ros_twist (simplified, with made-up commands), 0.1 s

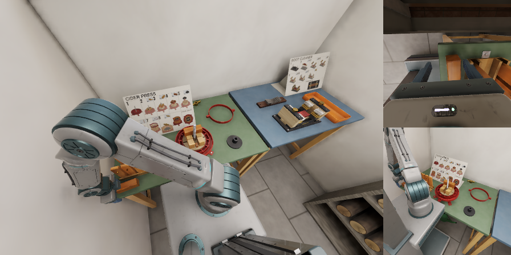R 241 443 40, 8 1 -100, 100 5 8, 79. Base. Camera -6 127 764, 57 -19 -80, -32 -95 0

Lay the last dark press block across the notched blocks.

twist: {linear: {x: -0.001, y: 0.000, z: -0.010}, angular: {x: 0.00, y: 0.00, z: 0.00}}
gripper: {position: 0.079}
cmd_vel: {linear: {x: 0.000, y: 0.000}, angular: {z: 0.00}}
